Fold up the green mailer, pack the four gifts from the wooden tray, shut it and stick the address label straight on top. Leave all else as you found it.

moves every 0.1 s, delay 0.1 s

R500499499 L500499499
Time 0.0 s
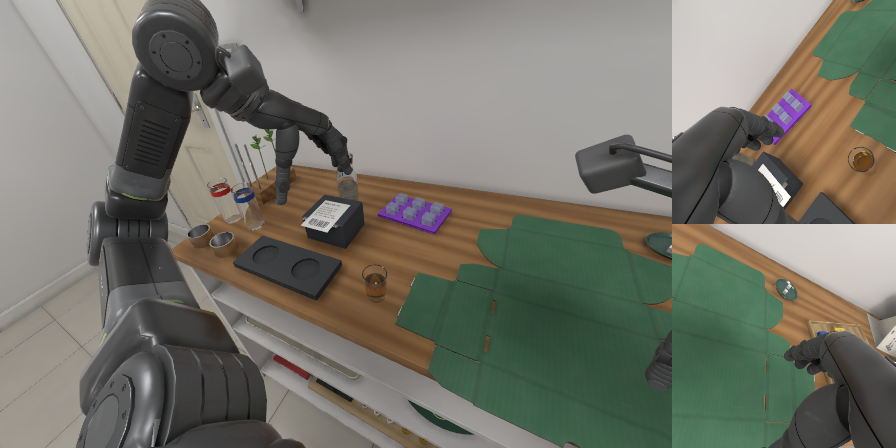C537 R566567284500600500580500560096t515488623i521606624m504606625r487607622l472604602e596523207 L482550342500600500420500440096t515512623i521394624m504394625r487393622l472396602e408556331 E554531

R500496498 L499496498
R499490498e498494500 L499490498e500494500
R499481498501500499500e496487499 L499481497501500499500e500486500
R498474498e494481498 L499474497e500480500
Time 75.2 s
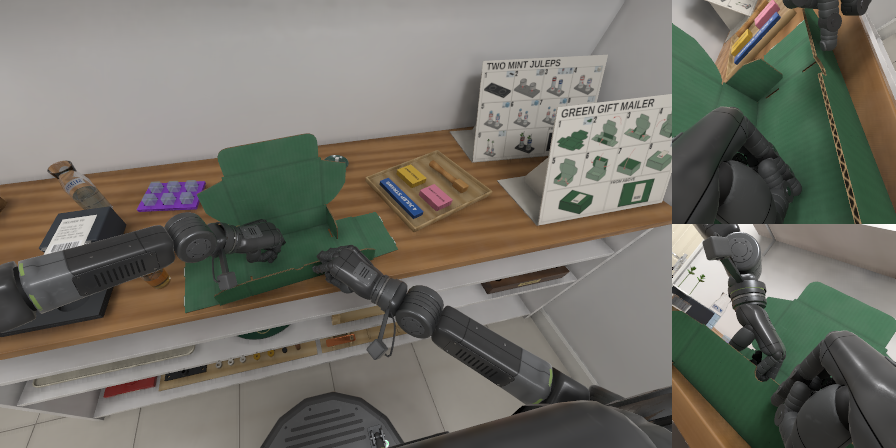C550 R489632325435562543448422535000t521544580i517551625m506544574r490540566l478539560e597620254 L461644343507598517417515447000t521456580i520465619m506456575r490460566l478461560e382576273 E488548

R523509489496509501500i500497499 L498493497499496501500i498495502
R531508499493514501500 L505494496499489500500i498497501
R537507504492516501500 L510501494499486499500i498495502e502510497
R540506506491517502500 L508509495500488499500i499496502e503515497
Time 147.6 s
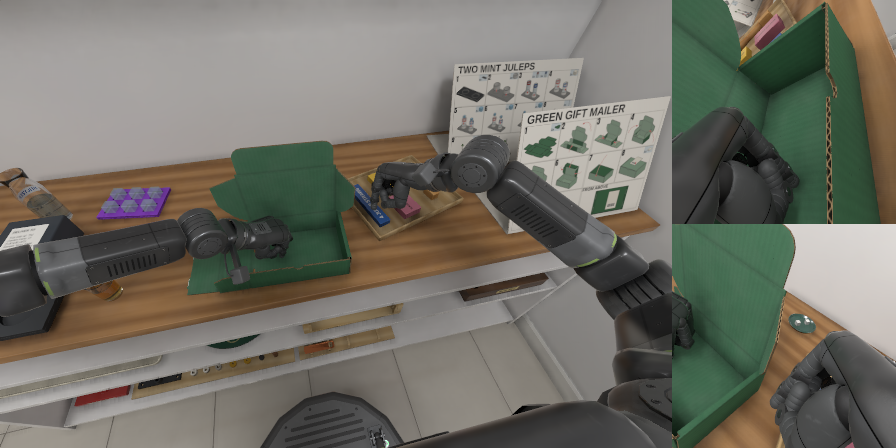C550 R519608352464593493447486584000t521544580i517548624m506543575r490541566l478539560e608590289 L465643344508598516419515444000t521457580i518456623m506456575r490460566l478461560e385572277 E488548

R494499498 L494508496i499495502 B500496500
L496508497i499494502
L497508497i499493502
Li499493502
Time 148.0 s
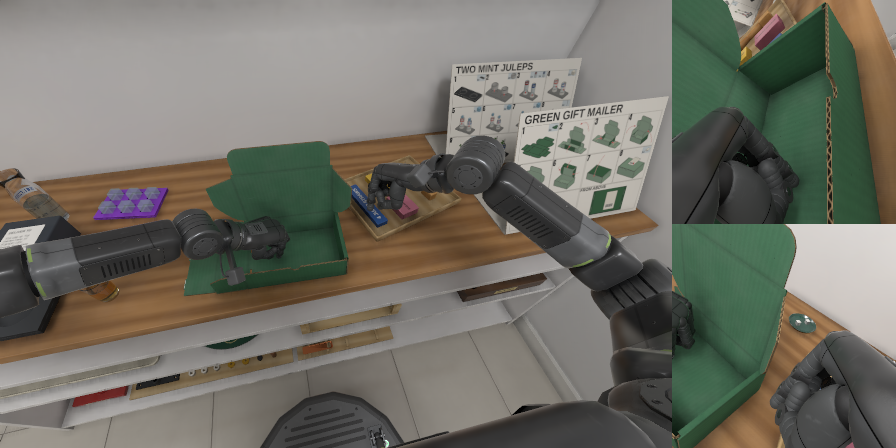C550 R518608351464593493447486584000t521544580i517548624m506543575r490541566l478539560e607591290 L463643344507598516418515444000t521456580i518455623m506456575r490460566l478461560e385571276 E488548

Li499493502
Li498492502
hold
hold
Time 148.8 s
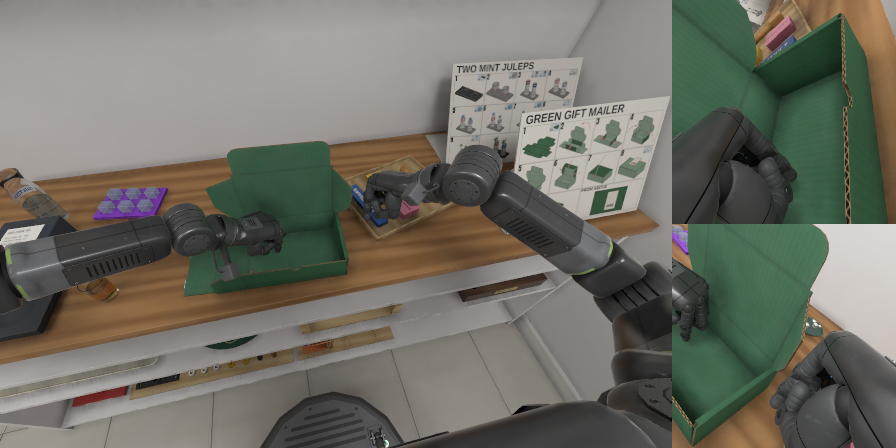C550 R515610344471596498441484579000t521544580i517548624m506543575r490541566l478539560e608591288 L461637343508598515422516439000t521456580i516448626m506456575r490460566l478461560e382570274 E488548

R466508483509483493500 L469494490499481493500i501504499
R461508492508482494500 L469496492499480493500
R459509498506482495500 L469497492500480493500
R460511499506482495500 L469496492500480493500
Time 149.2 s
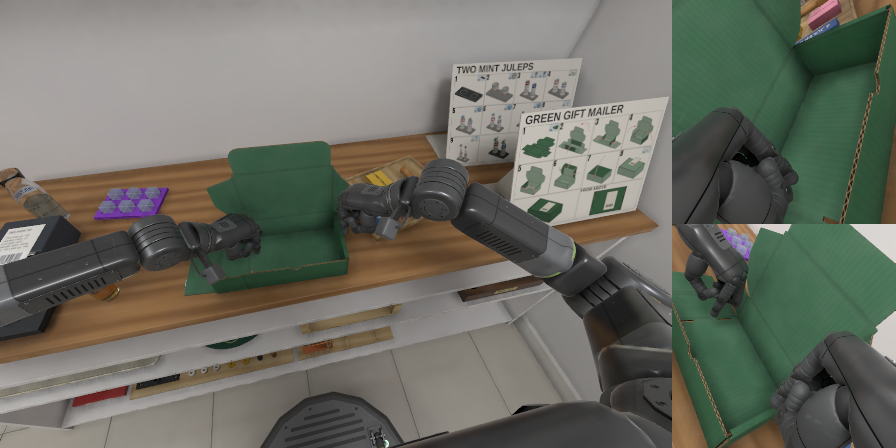C550 R500614339481598504422482559000t521544580i517548624m506543575r490541566l478539560e598597295 L449634340513598518445522420000t521456580i517452625m506456575r490460566l478461560e373574260 E488548

R464516501506482495500 L469496491500480493500
R469523505506483495500 L470496492499480493500
R476533510506485496500 L470496494498481493500
R483542514505487496500 L471495498497482492500
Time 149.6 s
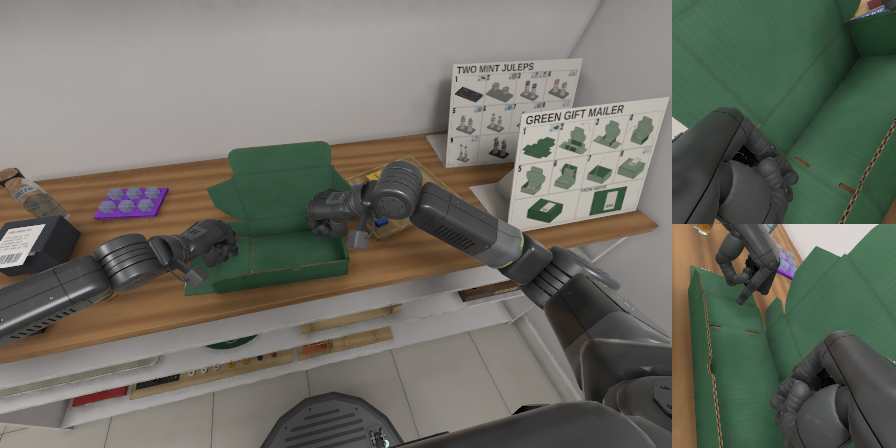C550 R489621341486599507410484540000t521544580i517548624m506543575r490541566l478539560e589599300 L438633337517596520467525409000t521456580i517452625m506456575r490460566l478461560e370577250 E488548

R489546514505490497500 L471495504495484491500e494493489
R493545513504492497500 L472494510492486489500
R497539508503495499500 L472493517490488488500
R499531504 L473493522489489487500
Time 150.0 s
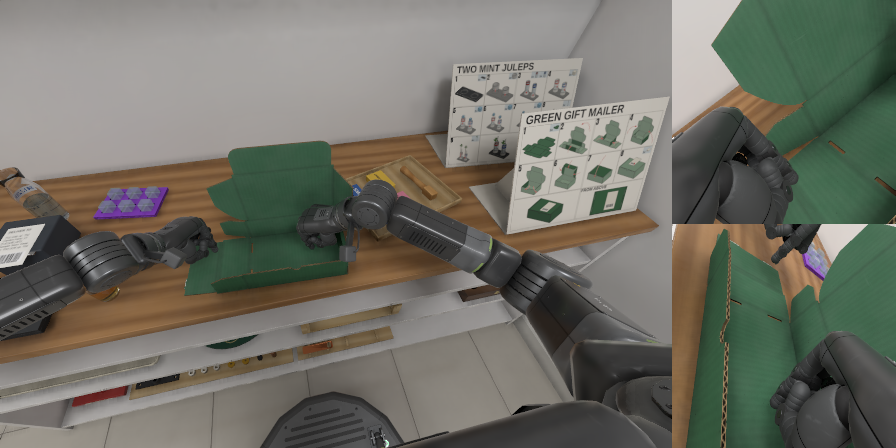C550 R484640346489599511404487526000t521545580i517548624m506543575r490541566l478539560e582603301 L426631340528595515493518402000t521456580i517452625m506456575r490460566l478461560e367573245 E488548

R500518500 L478496530490491488500
R502509499500500499500i499504501 L484499539490492489500
Ri499504502 L492505549491494491500
Ri499505502 L497508553492495493500
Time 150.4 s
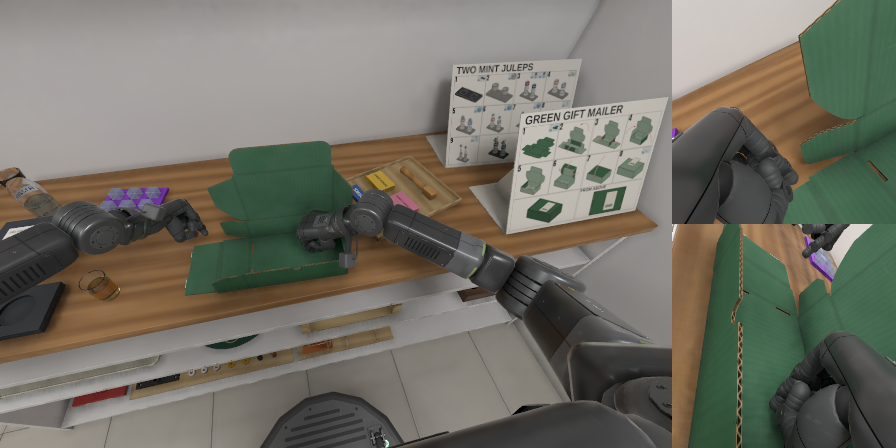C550 R484643348488598513404485525000t521544580i518546623m506543575r490541566l478539560e581605301 L419630352540592507505506400000t521456580i517452625m506456575r490460566l478461560e369572252 E488548

L500507537495497496500
Ri499504501
hold
L500499499
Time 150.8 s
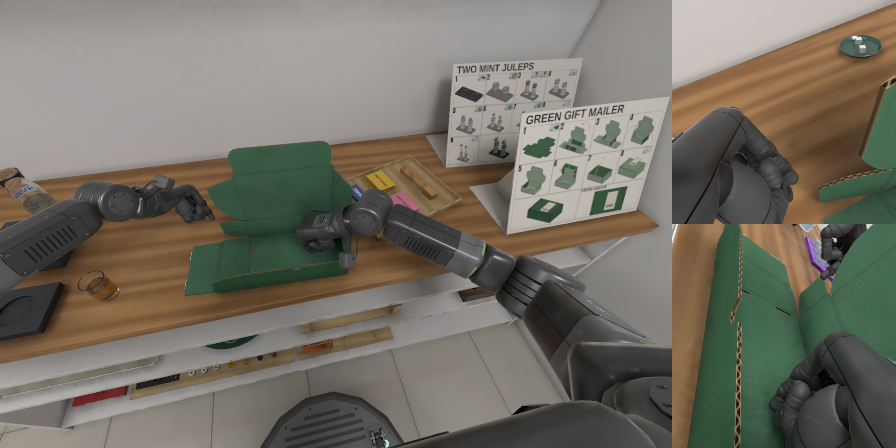C550 R483643347488598512404485525000t521544580i518545623m506543575r490541566l478539560e581604300 L419632364544590503508500400000t521456580i517452625m506456575r490460566l478461560e377575264 E488548

Ri499507502
hold
Ri499508503 Le502511497
Ri499504502 Le505521495
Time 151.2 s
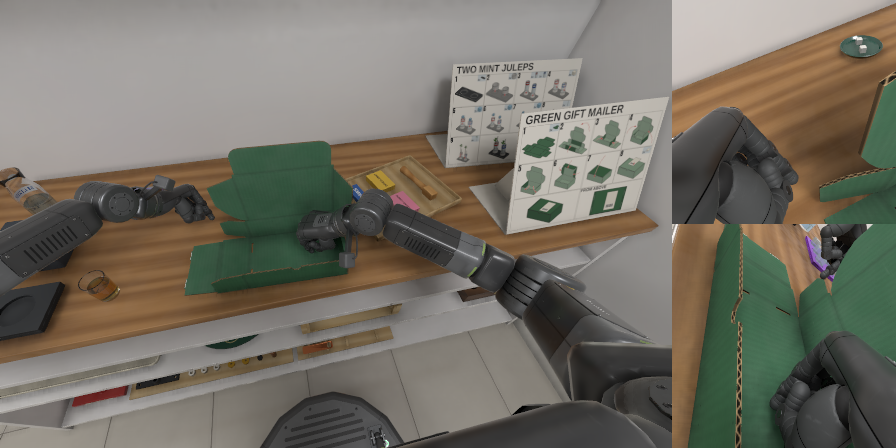C550 R484643347488598513404485525000t521544580i518546623m506543575r490541566l478539560e581604300 L419632364544590504508500400000t521456580i517452625m506456575r490460566l478461560e377575264 E488548

Ri499508503 Le507526494
R502509499i499505502 Le508525495
Ri499504501 Le510526496
Ri499503501 Le511526496
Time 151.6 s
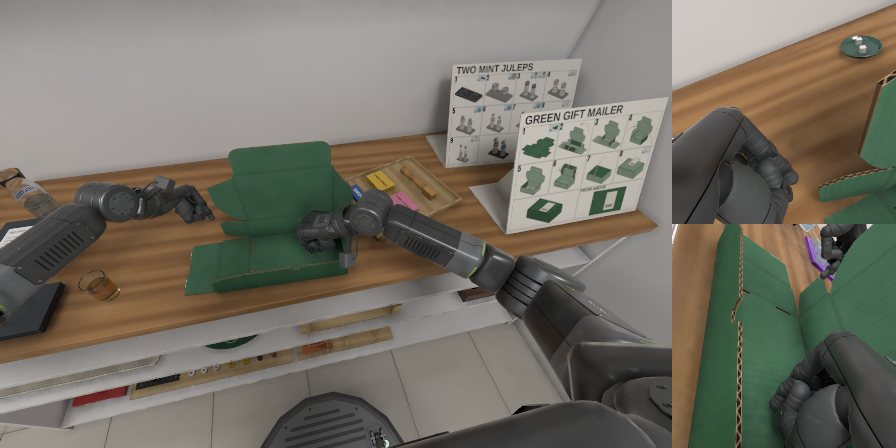C550 R484643347488598513404485525000t521544580i518546623m506543575r490541566l478539560e581604301 L419632364544590504508500400000t521456580i517452625m506456575r490460566l478461560e379583262 E488548

Ri500502501 Le513526497
Ri499503501 Le515525497
Ri500501501 Le517525498
Ri500501500 Le519525499
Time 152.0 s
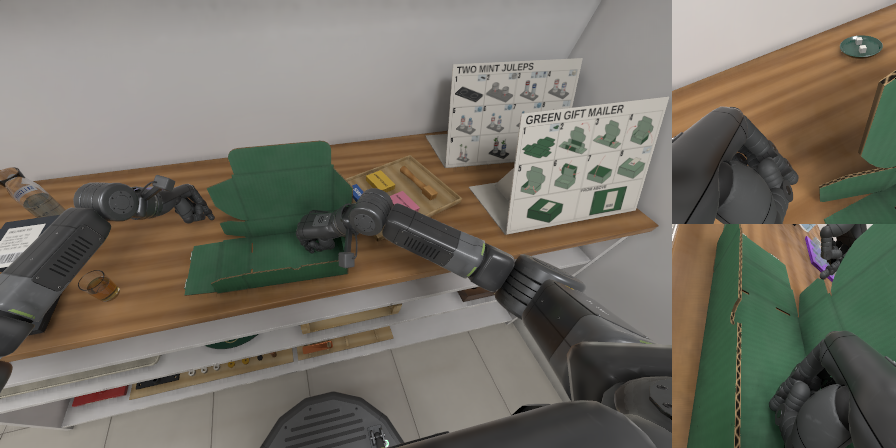C550 R483643347488598513404485525000t521545580i518545623m506543575r490541566l478539560e581605301 L419632364544590504508500400000t521456580i517452625m506456575r490460566l478461560e384593261 E488548

Ri500499500 Le521525500
Ri500499499 Le523523501
Ri500498499 Le525522503
Le525520503
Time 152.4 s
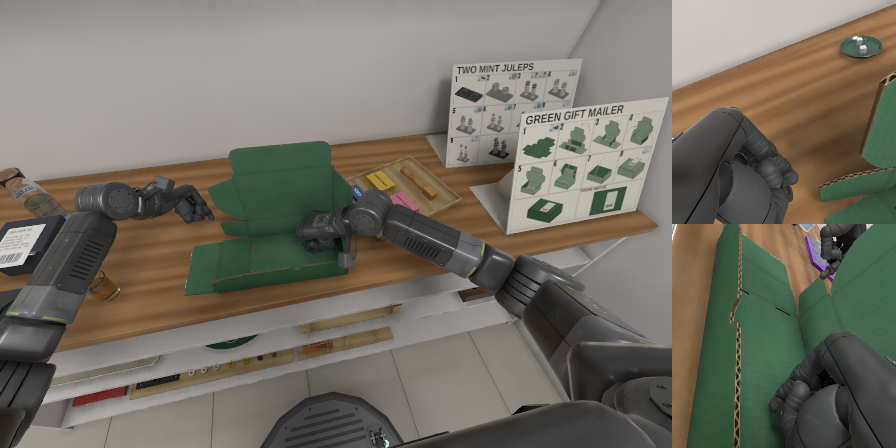C550 R483643347488598513404485525000t521545580i518544623m506543575r490541566l478539560e581605300 L419632364544590504508500400000t521456580i517452625m506456575r490460566l478461560e392603261 E488548

hold
Ri500498499
hold
Ri501497499
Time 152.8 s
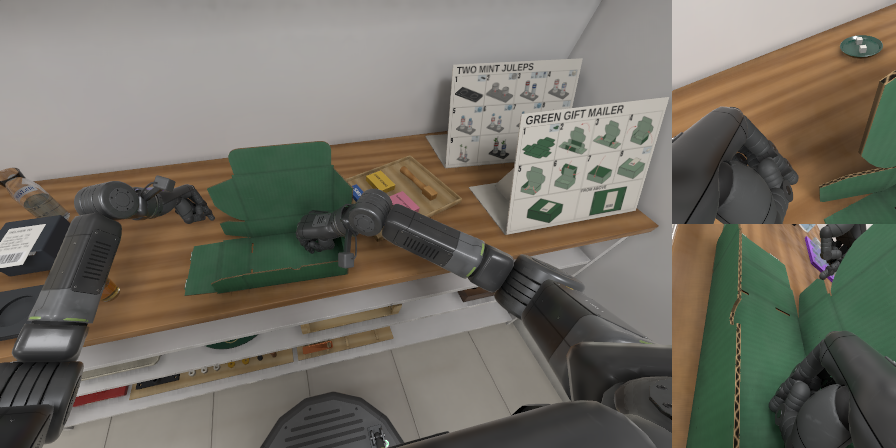C550 R483643347488598513404485525000t521545580i518544622m506543575r490541566l478539560e581605300 L419632364544590504508500400000t521456580i517452625m506456575r490460566l478461560e398608262 E488548

hold
Ri501496498
Ri501495498 L510501500
L524503501
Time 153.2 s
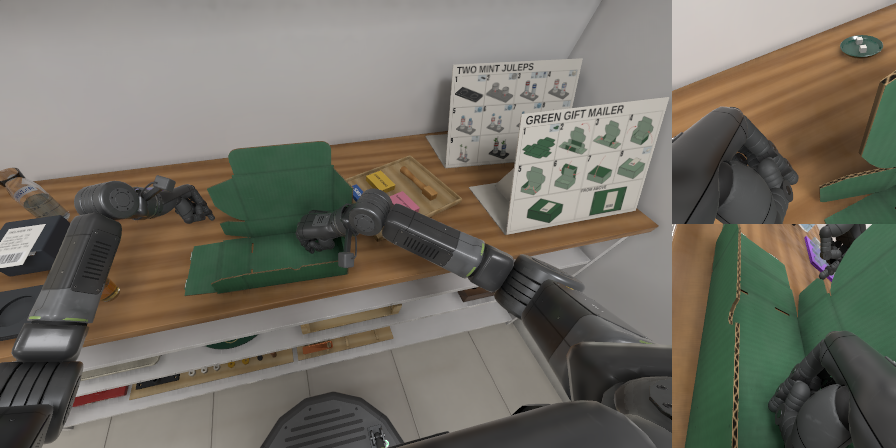C550 R483643348488598513404485525000t521544580i519543623m506543575r490541566l478539560e581605300 L419632364544590504508500400000t521456580i517452625m506456575r490460566l478461560e398608262 E488548

Ri500495497 L531505496502500501500
Ri500494497 L525503488505500501500
Ri500496498 L515501478508500501500
Ri501496498 L507499472510501501500
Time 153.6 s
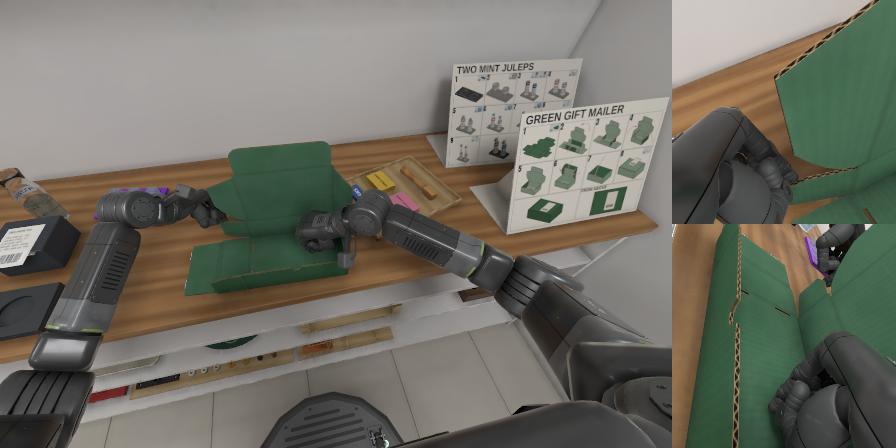C550 R483643347488598513404485525000t521545580i518542622m506543575r490541566l478539560e580605300 L428634361543590507508504400000t521456580i517452625m506456575r490460566l478461560e401611260 E488548

L508498469511502502500e497517460
Ri501495498 L513498469512502504500
L522498473513502507500
L529499478514502510500
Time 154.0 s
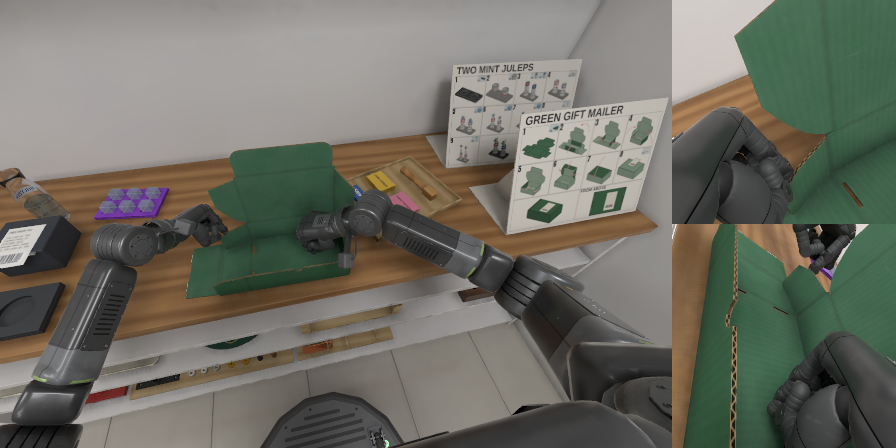C550 R483644347488599512404485525000t521544580i519537620m506543575r490541566l478539560e581605300 L432634350539590521506520402000t521456580i517451625m506456575r490460566l478461560e400618245 E488548

Ri500499499 L535500486515501512500i500502499
Ri500499499 L539501493515499512500
Ri500501500 L539501503514497513500
Ri499502501 L537501511513495514500i499499501
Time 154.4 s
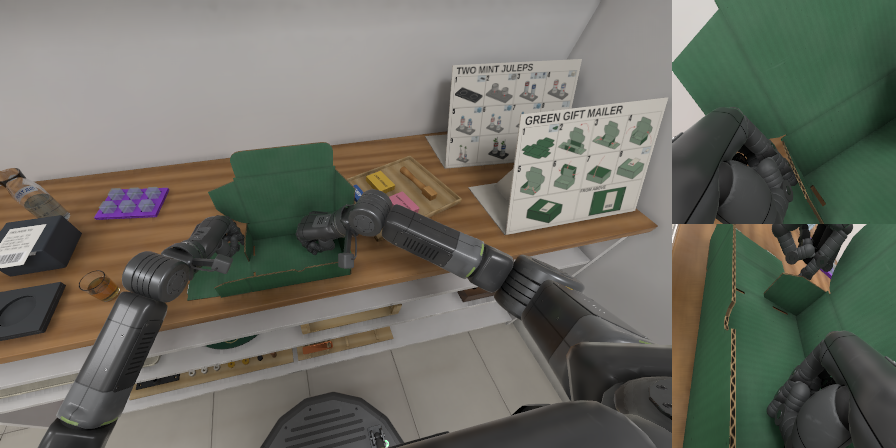C550 R483644348488599512404486525000t521544580i519537619m506543575r490541566l478539560e581605301 L444634346525589538501539408000t521456580i517453624m506456575r490460566l478461560e407625236 E488548

Ri499503501 L531501517512493515500i499498501
L525500520510492515500i499500500e542510511
Ri499503501 L517500517507493512500e526505511
L508499510e511501508
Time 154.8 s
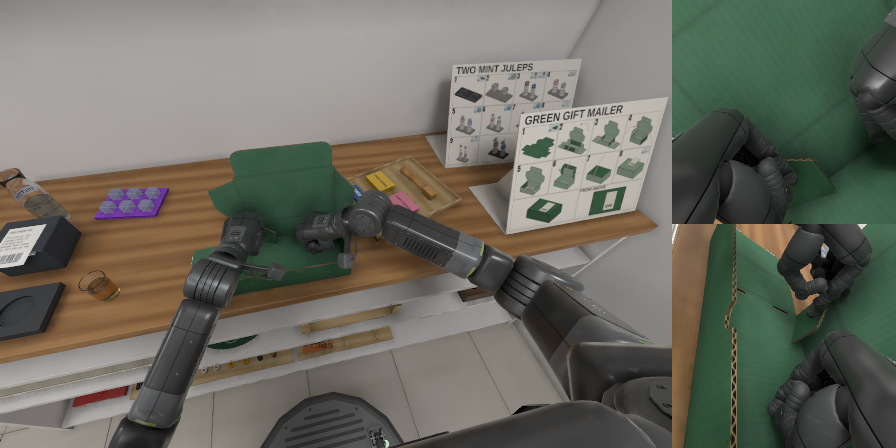C550 R483644347488599512404486525000t521544580i519539620m506543575r490541566l478539560e580605301 L454634353504585553500553415000t521456580i517453624m506457575r490460566l478461560e424631237 E488548

Ri499501501 L497500498499500498500e492498500
L487499488494505491500i499499500m501500500e471494495
Ri500500501 L478499483490507488500e455489495
L472499485487508486500e450484498
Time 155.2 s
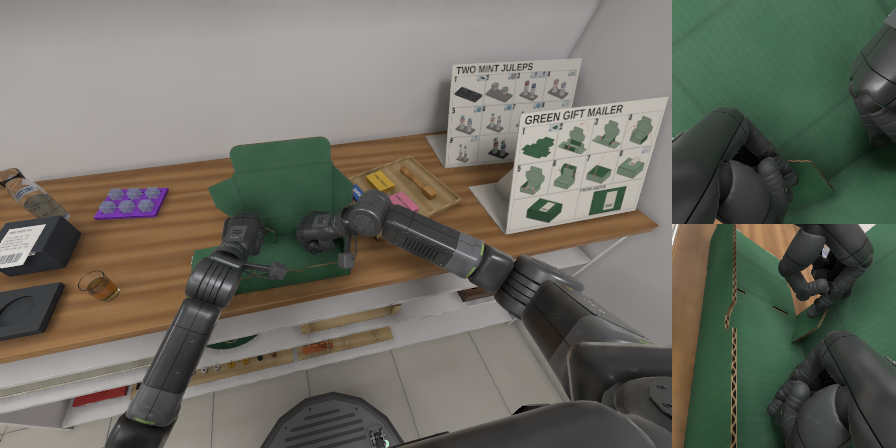C550 R483644347488599512404485525000t521544580i519538620m506543575r490541566l478539560e580605301 L453634351508586550501551414000t521456580i517454624m506456575r490460566l478461560e422630237 E488548

L468499489486506487500i499498501e452479502
L463499493484505488500i500500501m499500500e454476505
L461498488489503492500
Ri499502501 L461498479497500497500i500501500
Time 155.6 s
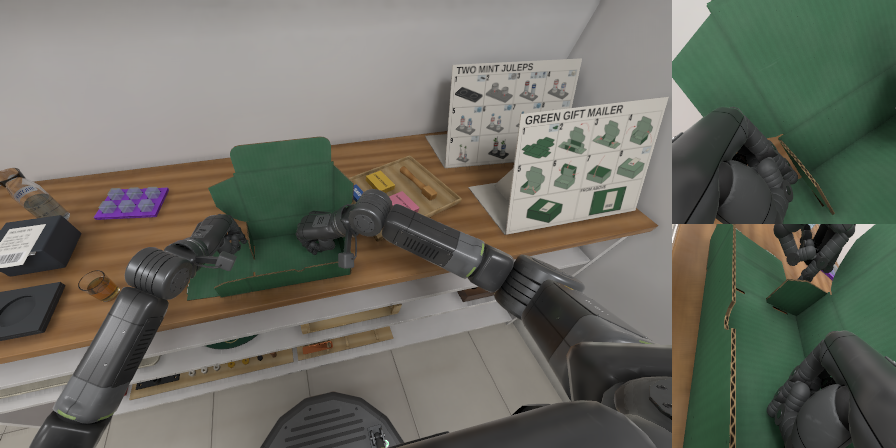C550 R483643347488599512404486525000t521544580i519537620m506543575r490541566l478539560e581605300 L439633345527591531501532405000t521456580i517453624m506457575r490460566l478461560e401621237 E488548

L464500467505497501500
Ri499503501 L470501460512495504500
Ri499504502 L480504456516494504500
Ri498505502 L491506455518493503500
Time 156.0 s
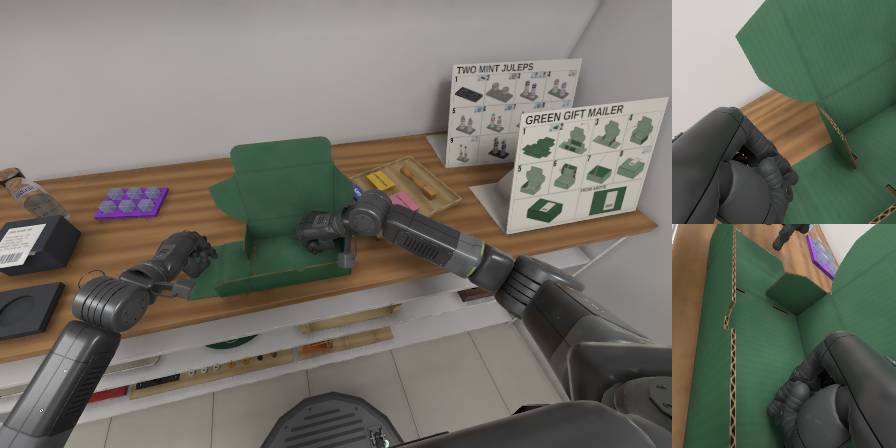C550 R483643347489599512404486525000t521544580i519538620m506543575r490541566l478539560e581605301 L427633333523588541504541409000t521456580i517452624m506457575r490460566l478461560e395619222 E488548

Ri498505502 L501509456518493502500
Ri498506502 L508510456518493502500
L518510457516494502500
L529510459513495501500
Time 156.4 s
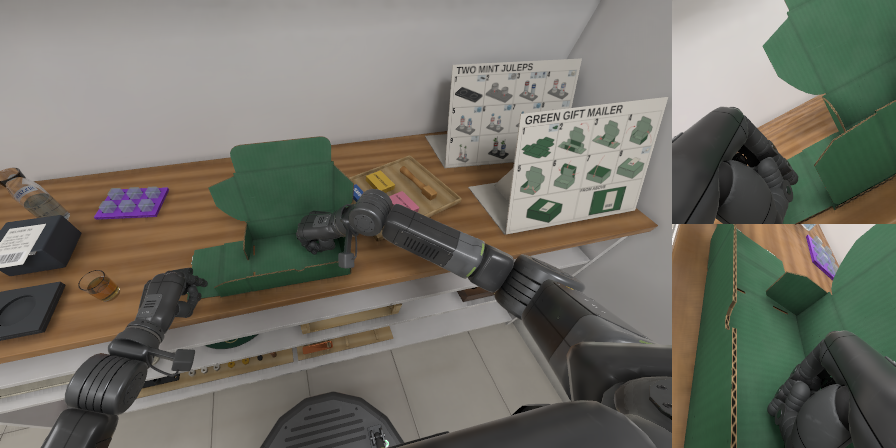C550 R484644348489599512404486525000t521544580i519539620m506543575r490541566l478539560e581605301 L427636317517576563510562422000t521456580i517452624m506457575r490460566l478461560e406621194 E488548

L528508471508497500500
Ri498504502 L517504486
L505501498501500500500
hold
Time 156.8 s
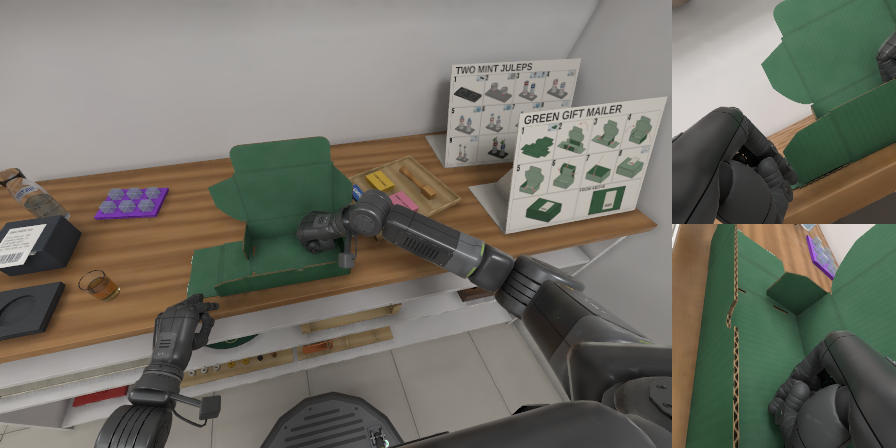C550 R483643348488599513404486525000t521544580i519540620m506543575r490541566l478539560e580605301 L435638307513569571513570429000t521456580i517452624m506457575r490460566l478461560e425621179 E488548

Ri499502502
Ri499502501
Ri499501501
L501501502
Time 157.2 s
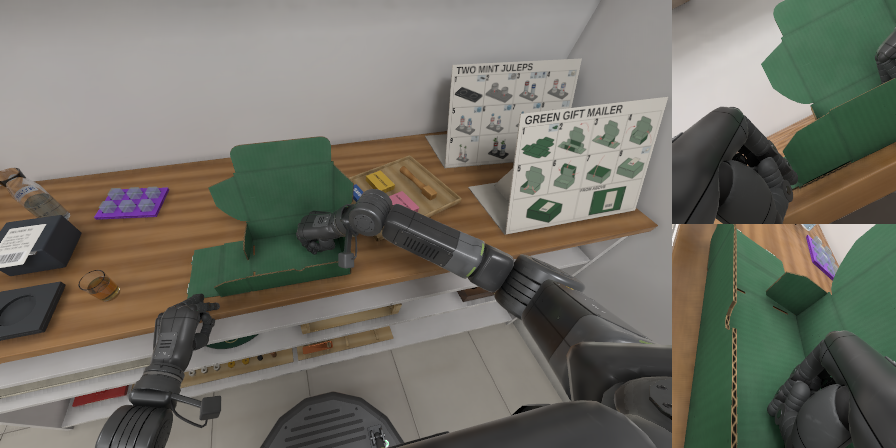C550 R483643348489599513404486525000t521544580i519539620m506543575r490541566l478539560e580605301 L436638307514569571513570429000t521456580i517452624m506457575r490460566l478461560e425621179 E488548

L501501503
L501501503
hold
Ri499502501
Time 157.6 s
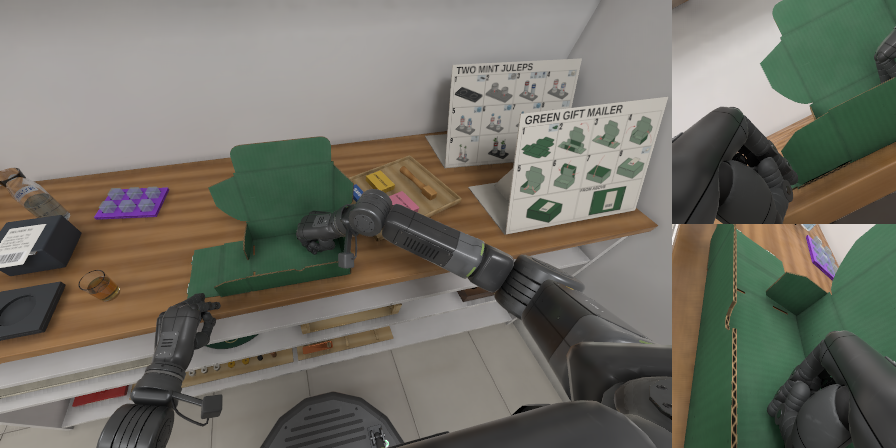C550 R483643348488599513404486525000t521544580i519538620m506543575r490541566l478539560e580605301 L436639308514569571513570429000t521456580i517452624m506457575r490460566l478461560e425621179 E488548

hold
Ri499503501 L500500502
L504501512500502498500
L508501525500504496500
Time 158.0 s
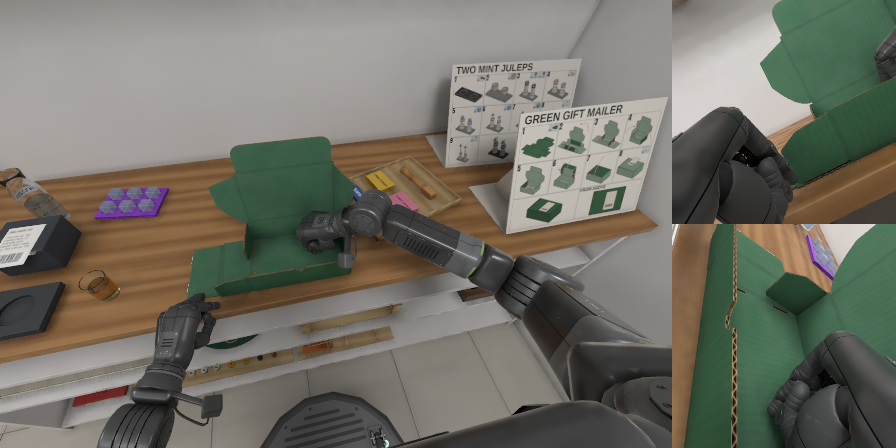C550 R483643348489599513404486525000t521544580i519539620m506543575r490541566l478539560e580605301 L436639308514569571513570429000t521456580i517452624m506457575r490460566l478461560e425621180 E488548

L503501535501506494500
L495500538502507493500
Ri499502501 L493499537501508491500
L498499535498509490500i500499500
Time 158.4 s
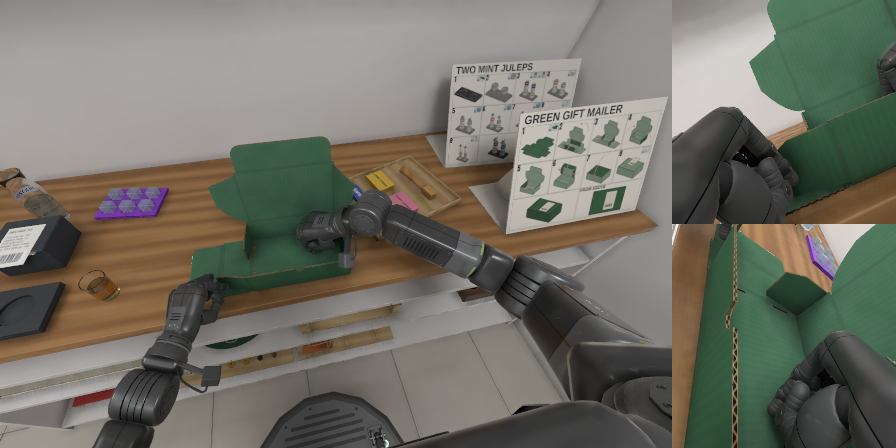C550 R483643348488599513404486525000t521544580i519539620m506543575r490541566l478539560e580605301 L437639321525566570513570430000t521456580i517454624m506457575r490460566l478461560e417625191 E488548

Ri499501501 L506498531494510491500
L510498528489511493500i499497501
L513496522485511496500i499496502
L514495517482510499500
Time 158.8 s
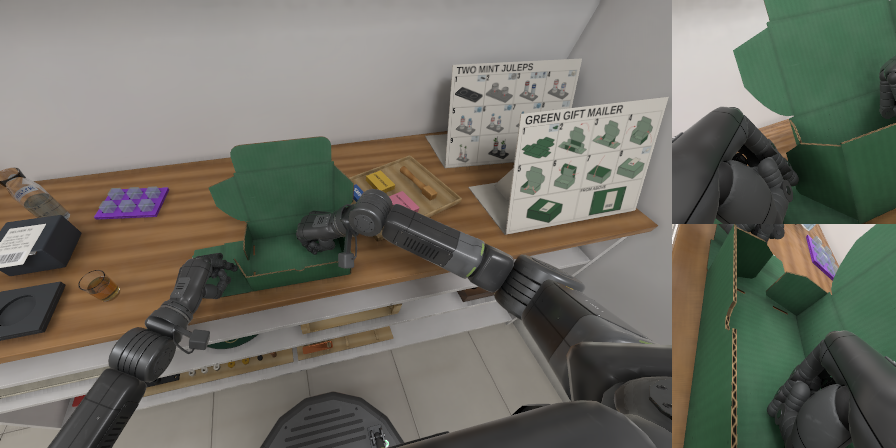C550 R483643348489599513404486525000t521544580i519538620m506543575r490541566l478539560e581605301 L441638332543570556509559420000t521456580i517452624m506457575r490460566l478461560e396620213 E488548

L516494512481508502500i500499500
L517492509482507504500
Ri499503502 L516491506483507507500
L515491504483507510500
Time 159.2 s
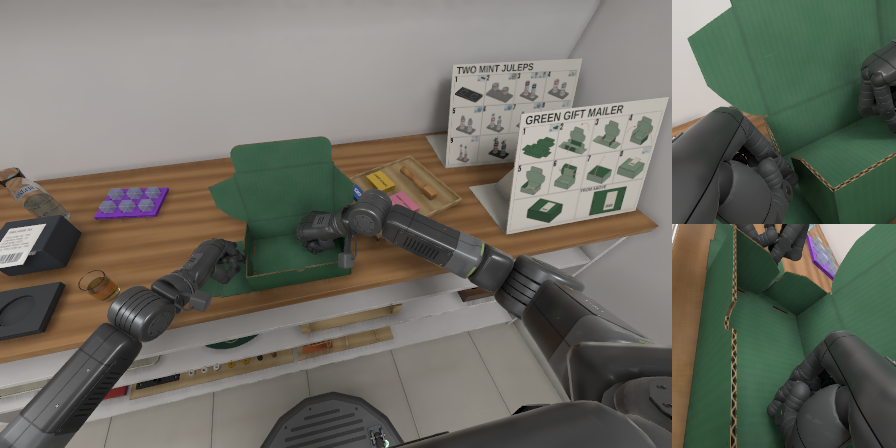C550 R483643347489599512404486525000t521544580i519537620m506543575r490541566l478539560e581605301 L446637335545582536500540409000t521456580i518454624m506457575r490460566l478461560e390615224 E488548

Ri499504502 L515492502483506513500
Ri499503501 L516492501484506513500i499497501
Ri499503501 L518494499485505514500i499496501
R503507499i498505502 L520495497486504515500
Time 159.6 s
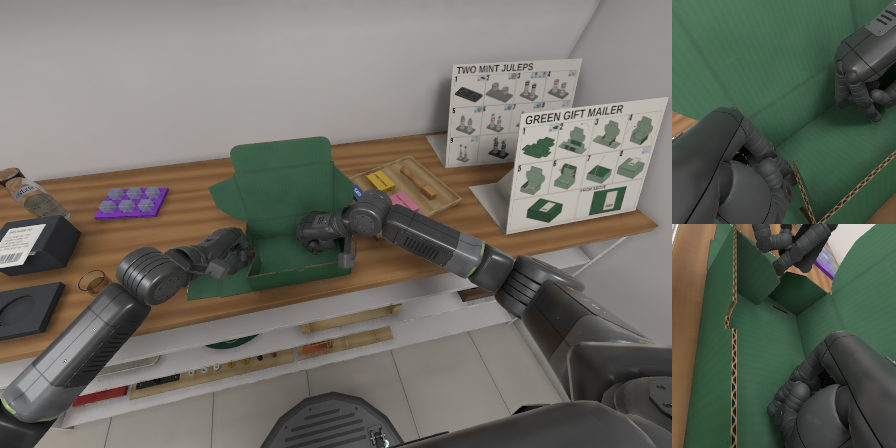C550 R483643347489599512404486525000t521544580i519538620m506543575r490541566l478539560e581605301 L452634334531595511486516402000t521456580i517453624m506457575r490460566l478461560e389611243 E488548

L524496491489502517500
Ri498506503 L526497487492501518500i499496501
L520499489496500513500
L508499496i499496501
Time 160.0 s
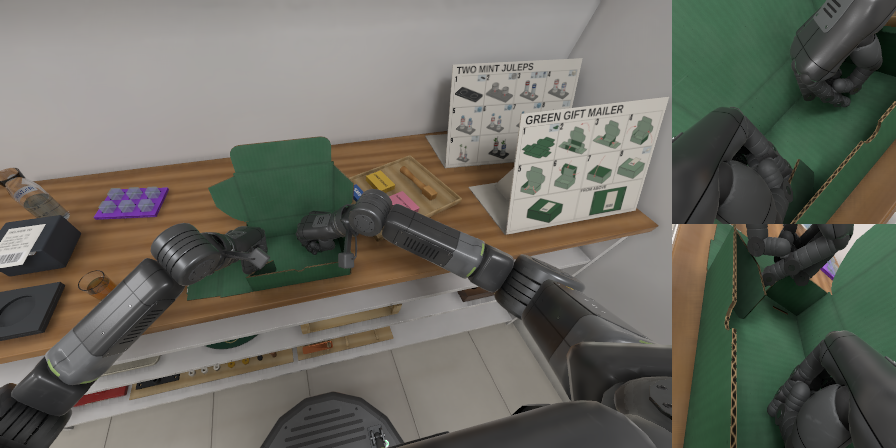C550 R483643347489599512404486525000t521544580i519538620m506543575r490541566l478539560e581605300 L459634330512599500482502402000t521456580i517452624m506457575r490460566l478461560e395611253 E488548

L489499506501500498500i499496501
L474499513503500493500
Ri498506502 L463500510505497492500
L461500502507495494500i500498501
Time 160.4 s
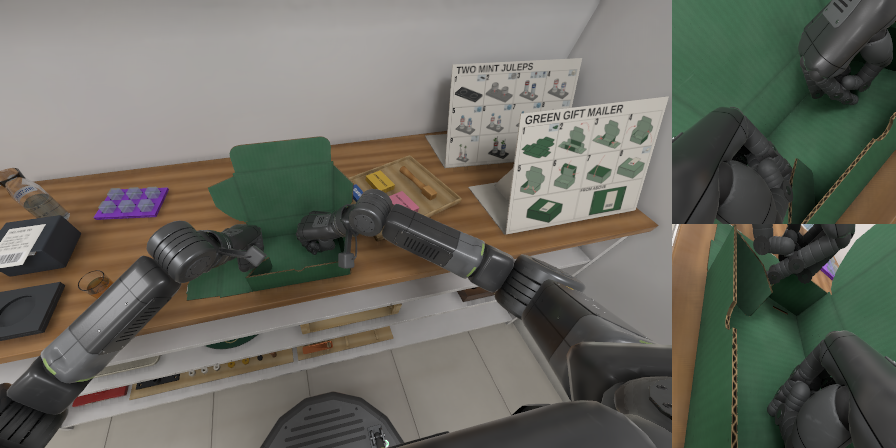C550 R483643347488599512404486525000t521544580i519538620m506543575r490541566l478539560e580605301 L454633333514599502483504402000t521456580i517451625m506457575r490460566l478461560e394610253 E488548

Ri498506503 L461500494508494497500i500499500
L463499490509493500500i500501500
Ri498505503 L463500486511492503500
L466500484511492505500
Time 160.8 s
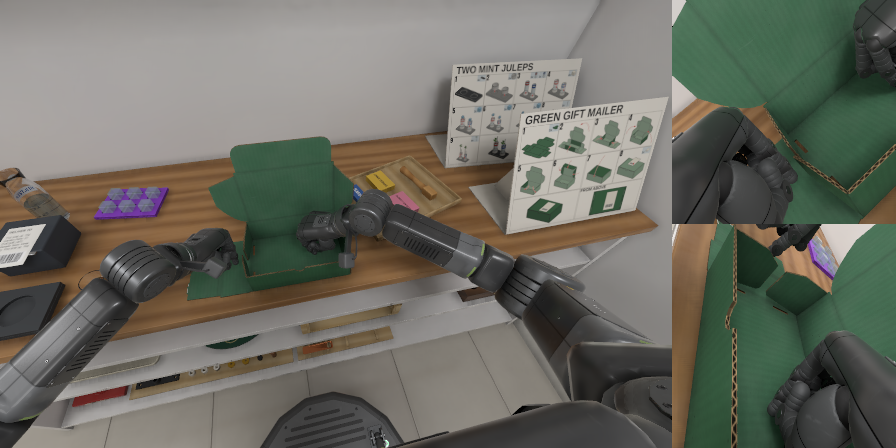C550 R484643347489599512404486525000t521544580i519539620m506543575r490541566l478539560e581605301 L439633331517598514492516402000t521456580i517451625m506457575r490460566l478461560e385608240 E488548

L477500488508495504500
Ri498506502
hold
Ri498507503 L501500501
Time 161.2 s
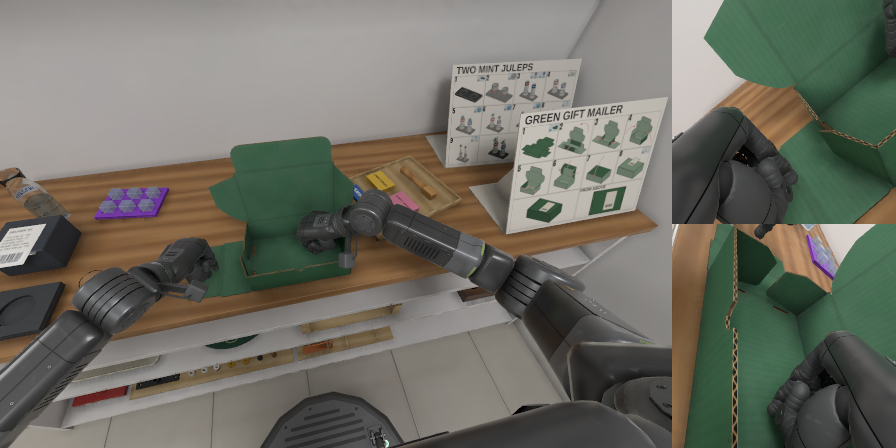C550 R484643348489599512404486525000t521544580i519539620m506543575r490541566l478539560e581605301 L431633328512596524497525403000t521456580i517452625m506457575r490460566l478461560e381606229 E488548

Ri498506503
hold
Ri498505503
L500499500
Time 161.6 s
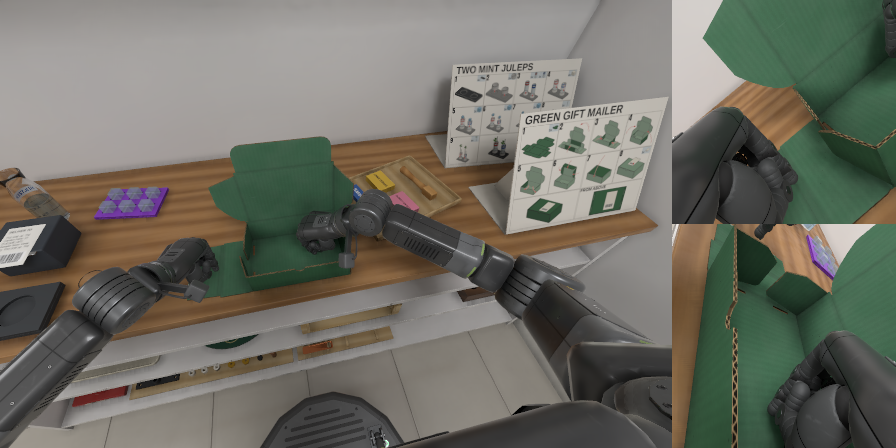C550 R484643347489599512404486525000t521544580i519539620m506543575r490541566l478539560e581605301 L431633328512596524497525403000t521456580i517452625m506457575r490460566l478461560e381606229 E488548

hold
hold
hold
R502509500 L488502486503496502500
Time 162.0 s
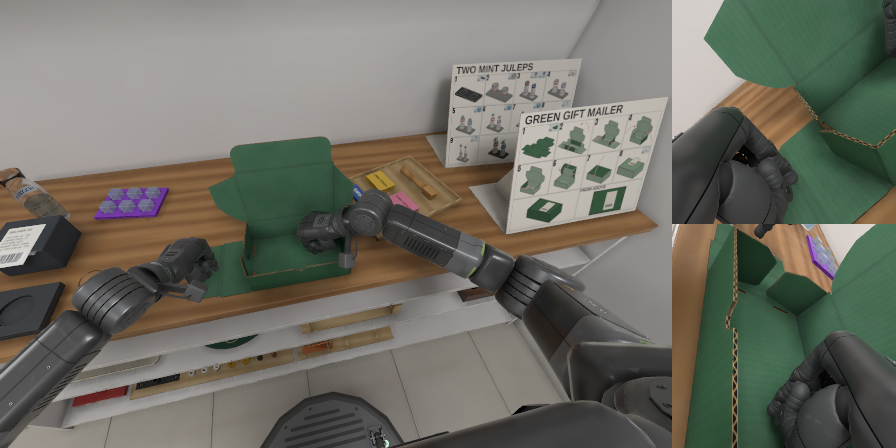C550 R484643347489599512404486525000t521544580i519538621m506543575r490541566l478539560e581605301 L431633327512596524497524403000t521456580i517452625m506457575r490460566l478461560e380606228 E488548

R502510500i498506502 L474503476506492504500
L462507486504490504500
Ri498509503 L459510510500492502500
Ri497509504 L461515526497493501500
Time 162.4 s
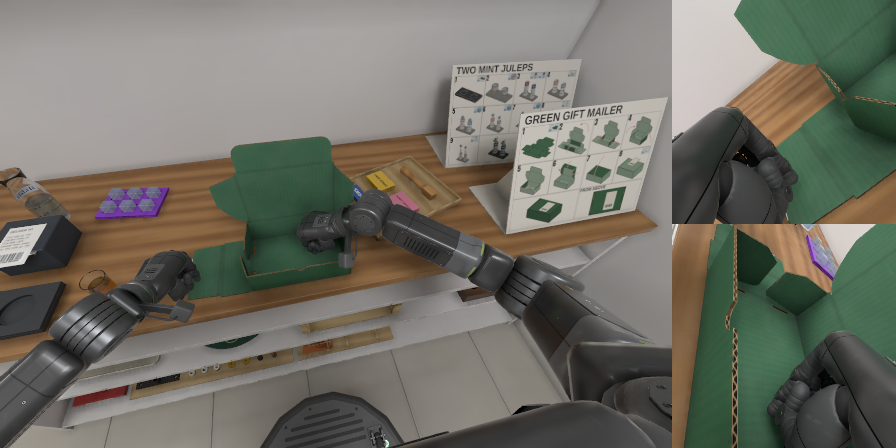C550 R484644348489599513404486525000t521544580i519539620m506543575r490541566l478539560e581605301 L421635323505595530505529405000t521456580i517452625m506457575r490460566l478461560e378603219 E488548

L466517528497494501500
Ri498508504 L480520520498496501500
R503510499 L493520510
L503514504
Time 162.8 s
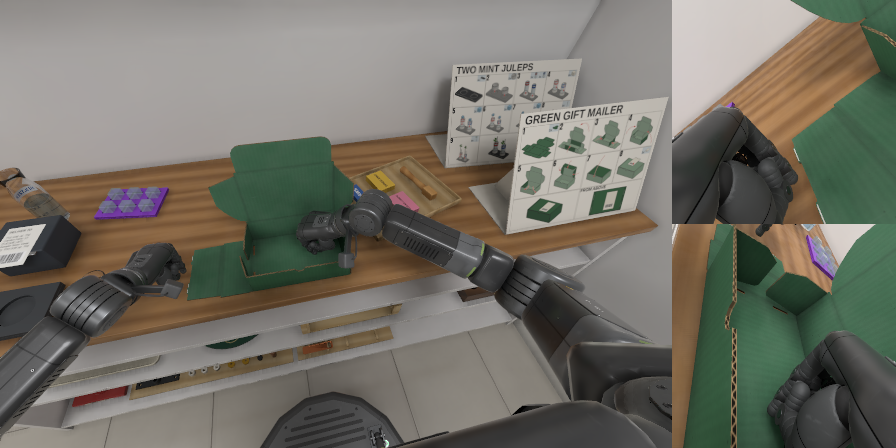C550 R483644347488599512404486525000t521544580i519538620m506543575r490541566l478539560e581605301 L409642331503596526511526404000t521456580i517452625m506457575r490460566l478461560e378603223 E488548

L506506502
L508502502
L509502502i500501500e502503504
hold
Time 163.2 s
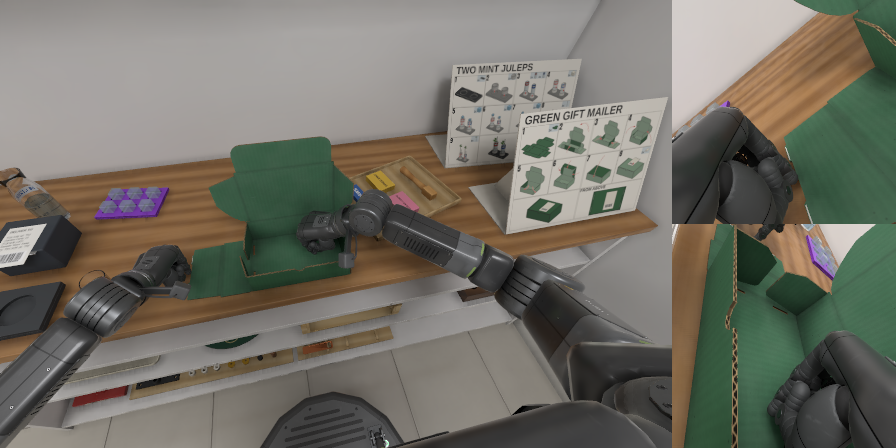C550 R483644348488599513404486525000t521544580i519538620m506543575r490541566l478539560e581605301 L411644332502596527511527404000t521456580i517452625m506457575r490460566l478461560e380606224 E488548

hold
hold
L504497501500502493500
L503492501501504487500
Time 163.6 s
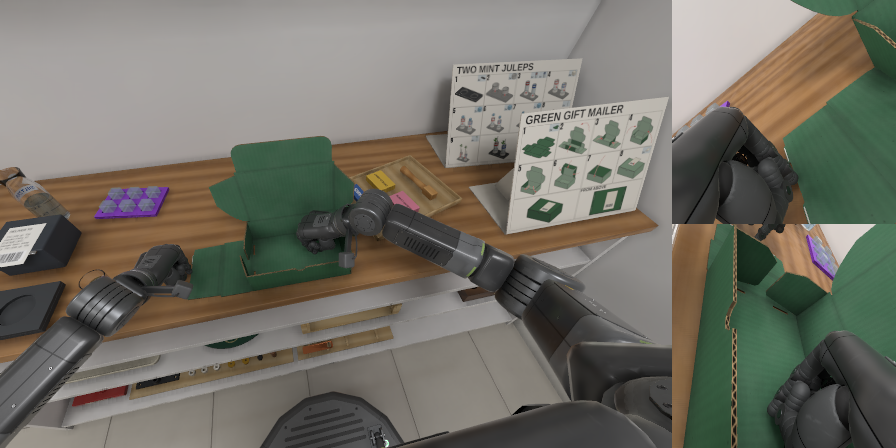C550 R484643348489599513404486525000t521544580i519538620m506543575r490541566l478539560e581605301 L411644332502596527511527404000t521456580i517453624m506457575r490460566l478461560e380606224 E488548

L504487501502505483500
Ri497510504 L505485501502505484500i500499500
L508485502502504487500
L510486502501503490500
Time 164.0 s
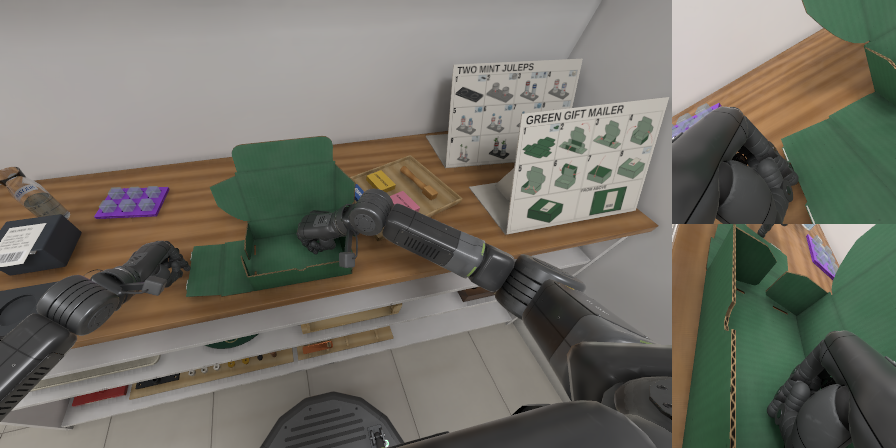C550 R484643348489599513404486525000t521544580i519537619m506543575r490541566l478539560e581604301 L412639332524593528511526404000t521456580i517454624m506457575r490460566l478461560e375598222 E488548

L512487502500502493500
L514488502500502495500i500499501
Ri497510505 L515489502
Ri498509505 L517490502i500497501
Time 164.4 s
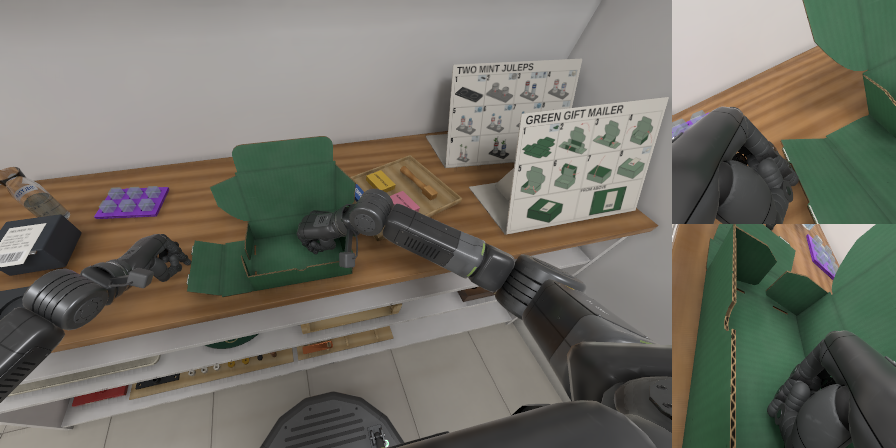C550 R484644348489599513404486525000t521544580i519537619m506543575r490541566l478539560e581605301 L415633333530591529512526404000t521456580i517453624m506457575r490460566l478461560e374597223 E488548

L517492503i500499500
L518494503
L518497504i500501500
L517498503i500500501
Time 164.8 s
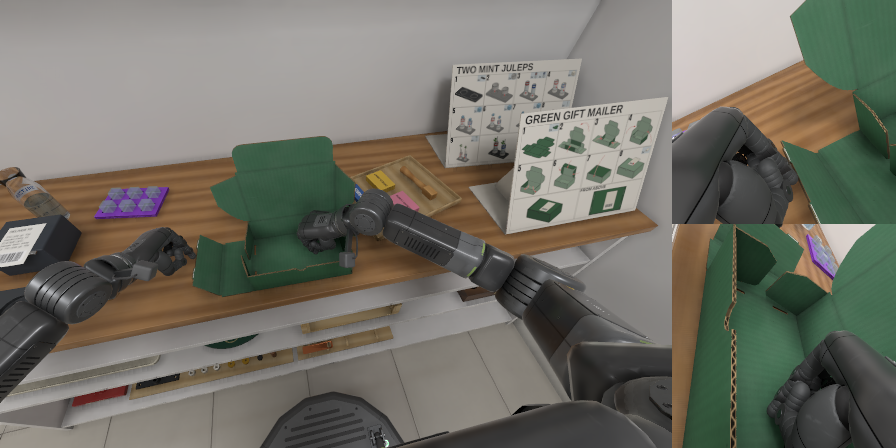C550 R484643348489599513404486525000t521544580i519537619m506543575r490541566l478539560e581604301 L419630334530591529511527404000t521456580i517452624m506457575r490460566l478461560e374598225 E488548

L504496501496501498500
Ri497510504 L490495498494501497500i500498501
L476504497492501495500
Ri497511505 L472518496492501493500i500499500
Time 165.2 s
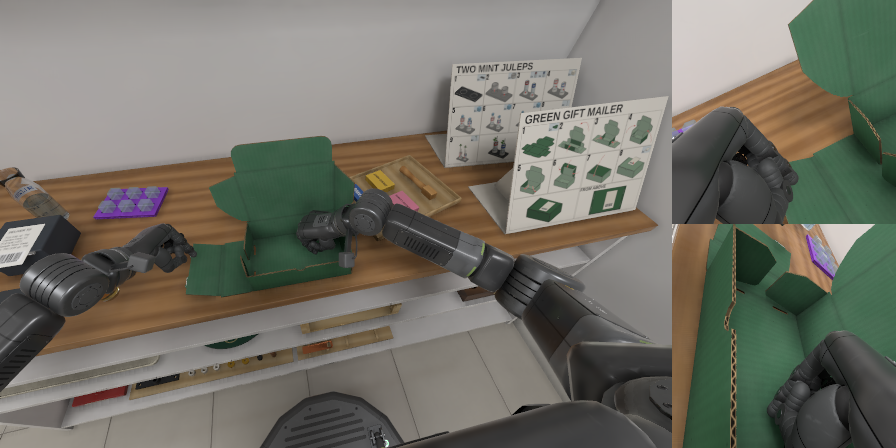C550 R484643348489599512404486525000t521544580i519537619m506543575r490541566l478539560e581605301 L418628333533591524511522403000t521456580i517452625m506457575r490460566l478461560e373597226 E488548

L476534498491501492500
Ri497510505 L485540500492501492500
L494529501495501494500i500502500
Ri497511505
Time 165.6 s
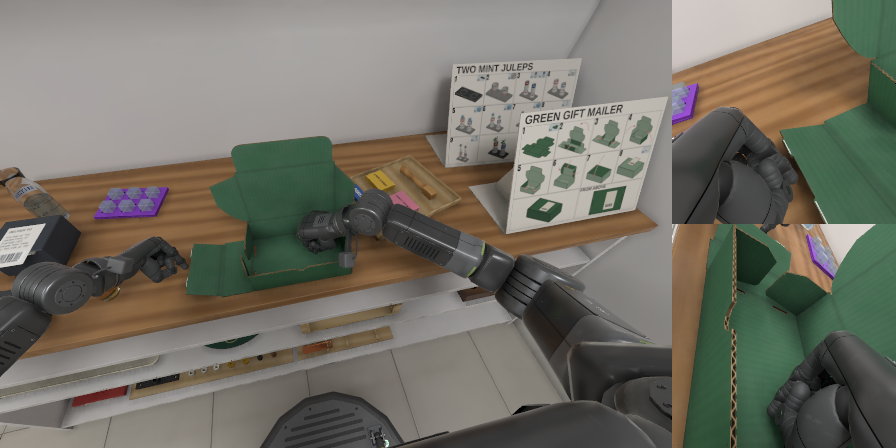C550 R484643348489599513404486525000t521544580i519537619m506543575r490541566l478539560e581604301 L410640332543589514511510401000t521456580i517452624m506457575r490460566l478461560e372593226 E488548

L500501500i500501500
Ri497512505 Li500499500
hold
Ri497513505 L506500502
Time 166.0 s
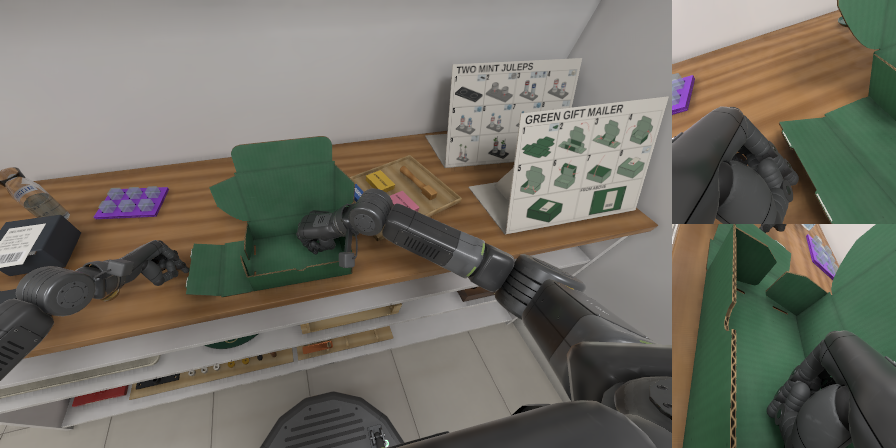C550 R484643348489599513404486525000t521544580i519537619m506543575r490541566l478539560e581604301 L410642332544589513511509401000t521456580i518454624m506457575r490460566l478461560e372594226 E488548

Ri497513505 L516501504
L525502506500500499500
L529502507i500498501
L529499506
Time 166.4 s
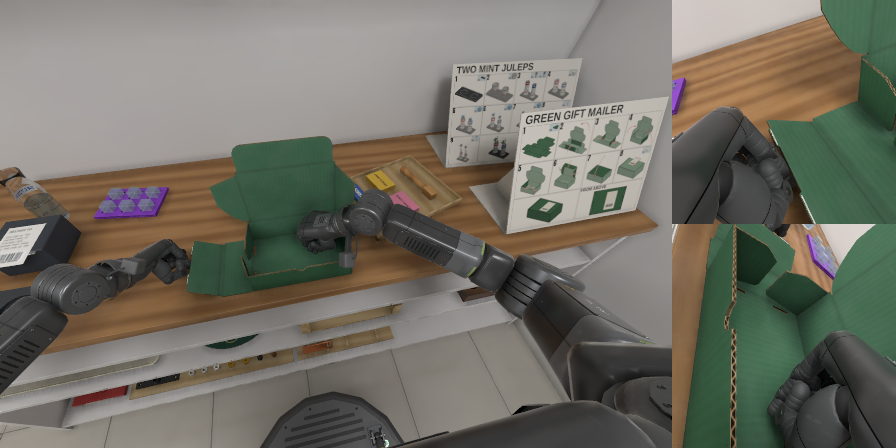C550 R484643348489599513404486525000t521544580i519538619m506543575r490541566l478539560e581604301 L418642333545588513511509401000t521456580i518454624m506457575r490460566l478461560e375598228 E488548

Ri497512506 L524491505500499501500i499498501
L521483504499499503500i499498501
Ri497511505 L518475504499500505500
L518472505499500506500
